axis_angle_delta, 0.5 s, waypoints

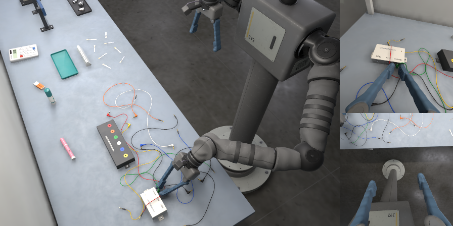R 327 -94 1194, 0 0 -100, 9 -100 0, 124. L 730 222 873, 76 -4 -65, -5 -100 0, 12. Camera 927 596 1926, -32 -50 -80, -84 54 -1

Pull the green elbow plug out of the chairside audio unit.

right position: 0.0 0.0 0.0
left position: -0.1 -0.2 -0.2; rotation: 0.07 1.00 0.00 19.2; gripper: 1.1
